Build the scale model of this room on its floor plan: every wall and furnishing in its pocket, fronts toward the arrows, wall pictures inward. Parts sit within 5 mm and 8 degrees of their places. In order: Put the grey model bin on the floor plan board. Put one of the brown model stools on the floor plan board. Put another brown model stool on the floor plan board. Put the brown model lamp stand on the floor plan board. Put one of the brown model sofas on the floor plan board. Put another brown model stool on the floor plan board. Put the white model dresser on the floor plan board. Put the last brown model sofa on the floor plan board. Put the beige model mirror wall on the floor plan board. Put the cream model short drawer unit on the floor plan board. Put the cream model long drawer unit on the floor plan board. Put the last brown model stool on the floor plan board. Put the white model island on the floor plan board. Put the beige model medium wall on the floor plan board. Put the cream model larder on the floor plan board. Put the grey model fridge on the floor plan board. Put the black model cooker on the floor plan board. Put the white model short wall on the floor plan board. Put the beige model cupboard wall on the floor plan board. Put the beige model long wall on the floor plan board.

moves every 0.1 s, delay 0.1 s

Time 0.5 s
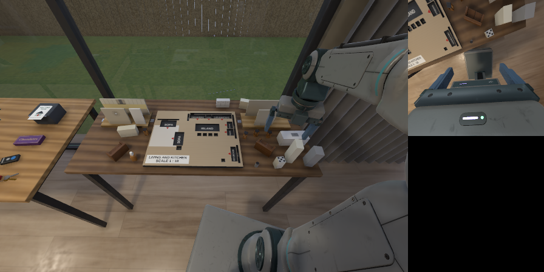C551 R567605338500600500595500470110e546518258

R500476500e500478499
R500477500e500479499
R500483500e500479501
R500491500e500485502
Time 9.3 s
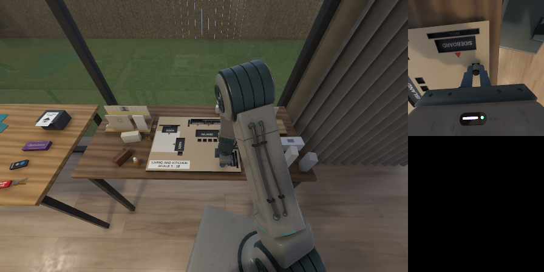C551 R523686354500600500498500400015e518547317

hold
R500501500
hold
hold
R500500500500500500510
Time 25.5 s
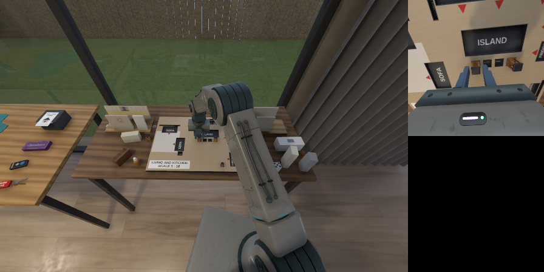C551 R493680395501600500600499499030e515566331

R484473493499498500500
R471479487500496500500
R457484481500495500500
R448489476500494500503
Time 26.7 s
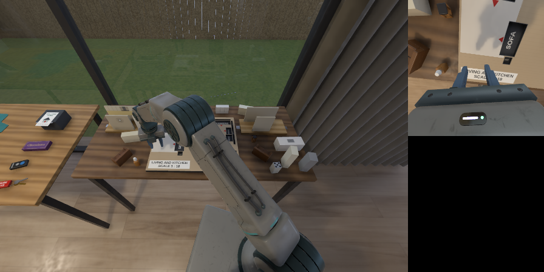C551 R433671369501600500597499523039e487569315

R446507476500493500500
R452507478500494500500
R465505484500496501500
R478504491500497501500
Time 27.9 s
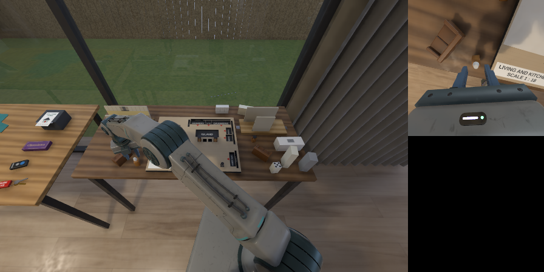C551 R411678359500600500595499532039e475583311

R500527500
R501524500
R500519500
R500511500
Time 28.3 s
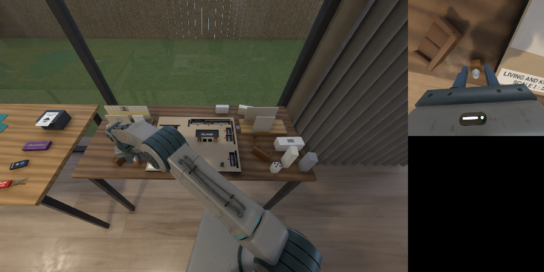C551 R411687359501600500595499532039e473588311

R500506500
hold
hold
R501500500500500500477
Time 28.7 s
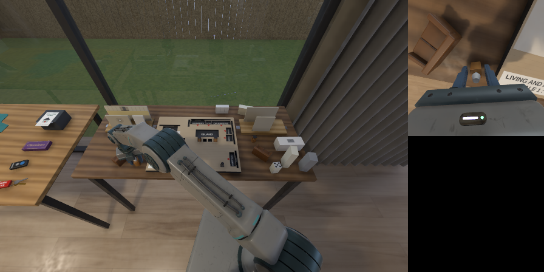C551 R411689359500600500595499532039e473590312

hold
R500499500
hold
hold
R500500500500500500493
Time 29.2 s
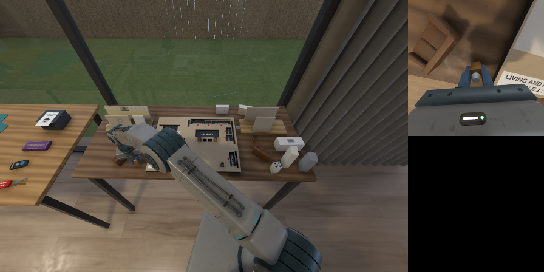C551 R411689359500600500595499532023e473590312

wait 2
R503492500
R506484501500501500500
R516478504500503500500
R528478506500505500500
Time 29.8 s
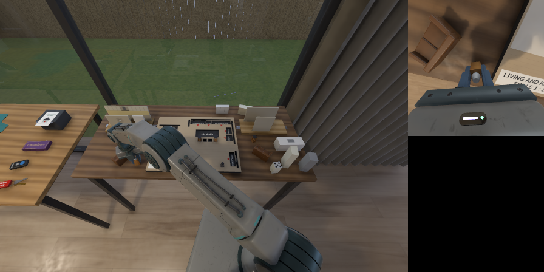C551 R412685360500600500595499531023e475584312

R542480510500507500500
R551485512500509500500
R555492514500510499500
R555497514500510499500
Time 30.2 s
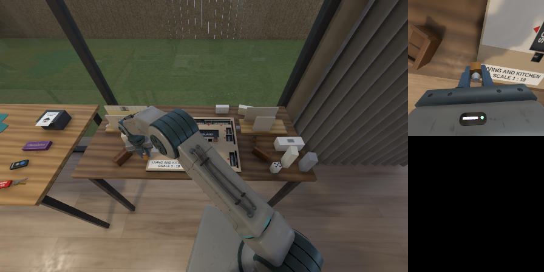C551 R428678363500600501598500522023e483572313

R555500514500509500500
R555502514500509500500
R552505513500509500500
R547506511499509500500
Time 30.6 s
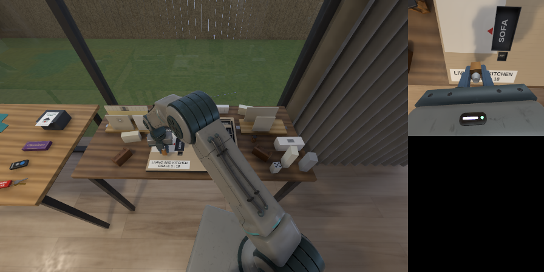C551 R454678370500600501600500507023e496562317

R535506508499506500500
R522505505500504499500
R509503502
hold
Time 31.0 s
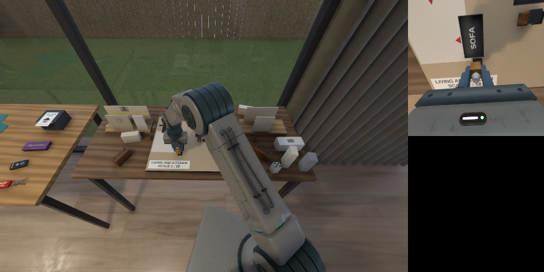C551 R467681373501600500600499498023e500561319

hold
R500505500
R500511500
R500512500
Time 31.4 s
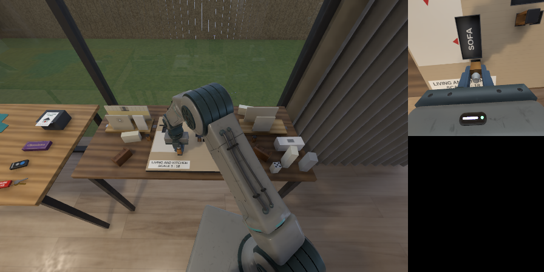C551 R467683373501600500600499498023e500562320

R500510500
R500508500
R501506500
R501503500
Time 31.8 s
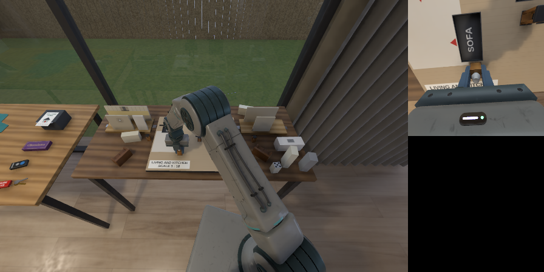C551 R467687373501600500600499498023e499564321

hold
hold
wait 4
R501500500500500500511
hold
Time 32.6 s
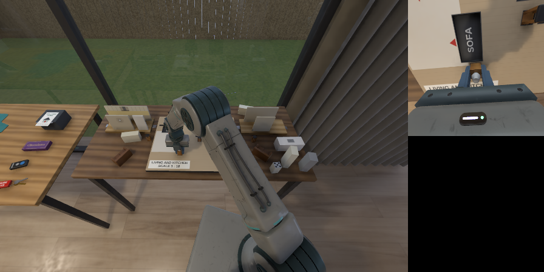C551 R467687373501600500600499498024e499564322

hold
hold
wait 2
R500490499
R500479499
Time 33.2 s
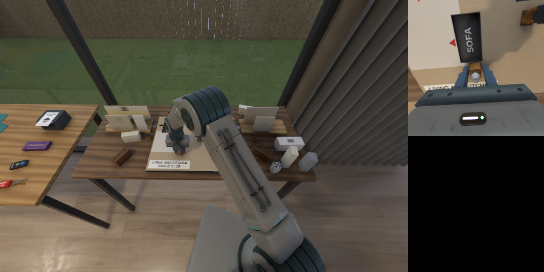C551 R467686373501600500600499498034e500563321

R501469499500501500500
R503465499500503500500
R507465496500508500500
R513467491500515500503
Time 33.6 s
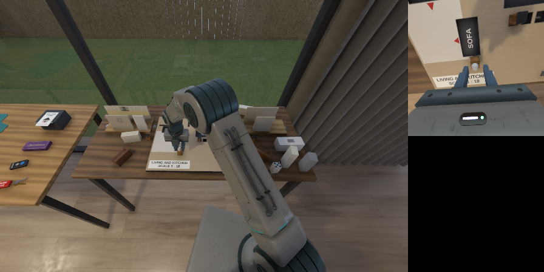C551 R468674372501600501600499495034e502557317

R519471487500522500500
R523474484500528500517
R524478483499530500500
R525481484499530500532
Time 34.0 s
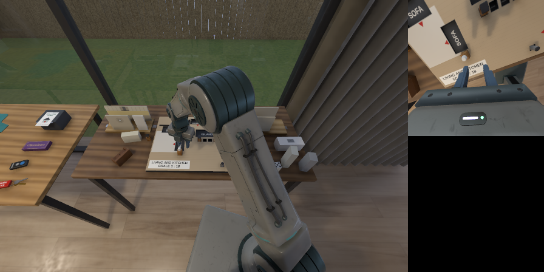C551 R476662367501600501592500462034e506546309

R525484484500530500500
R525486484500530500500
R524488484500529500500
R522491486500526500500
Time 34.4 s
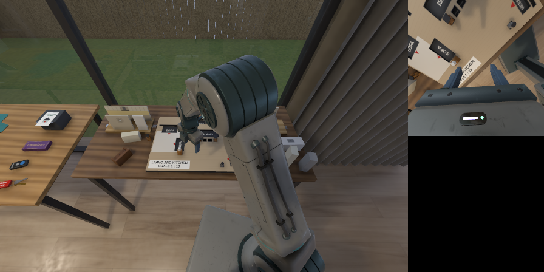C551 R488654359500600501563500422066e511536298

R516493490500519500500
R510495494499512500500
R505497497
hold
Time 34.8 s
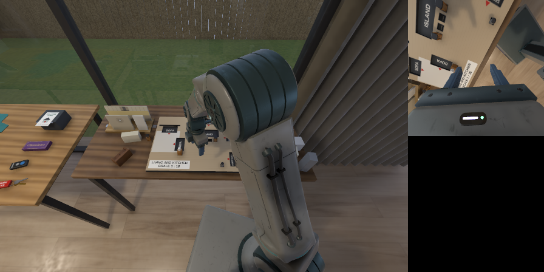C551 R493652356500600500546500411066e513533295

R500500500500500499500
hold
hold
hold
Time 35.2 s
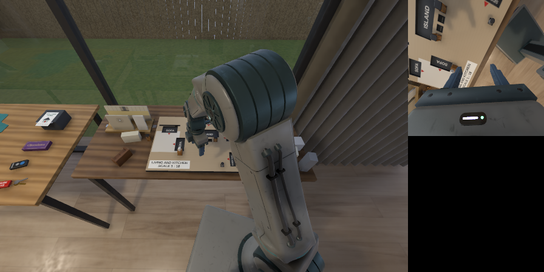C551 R492652356501600500546500411066e512533295

B500500505
B500500513
B500500524
B500500533
R499500499 B500500542
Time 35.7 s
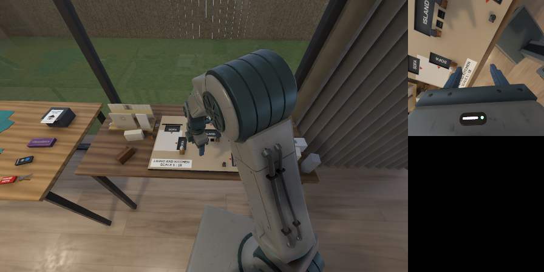C551 R492652356501600500546500411066e512534295

B500500550
B500500558
B500500564
B500500570
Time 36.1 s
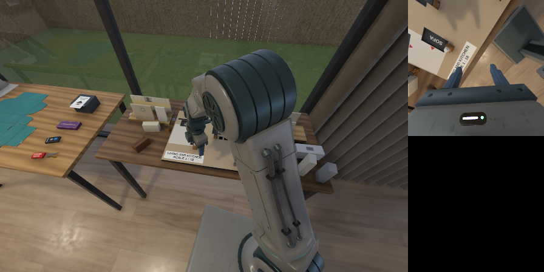C551 R492652356501600500546500411066e511534294

B500500575
B500500579
B500500582
B500500584
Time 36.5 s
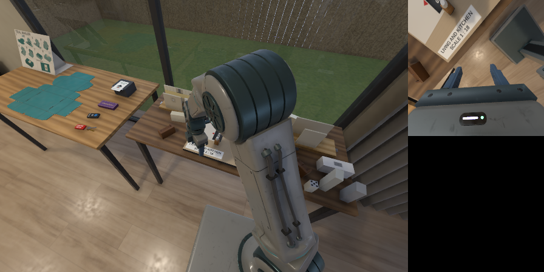C551 R492652356501600500546500411066e511534294

B500500586
R499500499 B500500585
B500500584
R500500500 B500500581
